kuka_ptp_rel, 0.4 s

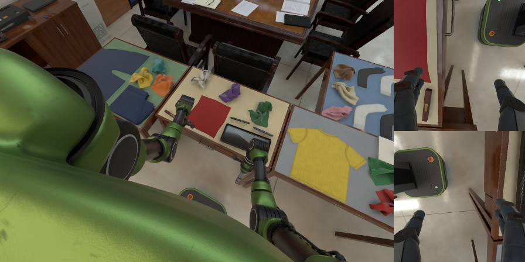R joints -17 8 68 12 -114 18, 401 -102 861, 0 0 -100, 100 0 0, 126, tips 0 -75 146, 12 74 147, -12 74 147. L joints 14 16 59 -10 -114 -15, 456 333 874, 0 0 -100, -100 0 0, 126, tips 0 75 145, 12 -74 147, -12 -74 147. Torso joints 828. Base. Head 28 63. Camera 84 28 1814, 39 21 -89, 48 -88 0

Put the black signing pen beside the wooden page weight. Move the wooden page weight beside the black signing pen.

R: PTP_REL {A1 0.05, A2 0.00, A3 -0.01, A4 -0.02, A5 0.00, A6 -0.06}
L: PTP_REL {A1 -0.04, A2 -0.01, A3 0.04, A4 0.01, A5 -0.04, A6 0.05}
SET_base({forward 49.8, left 27.7, turn_left -0.01})
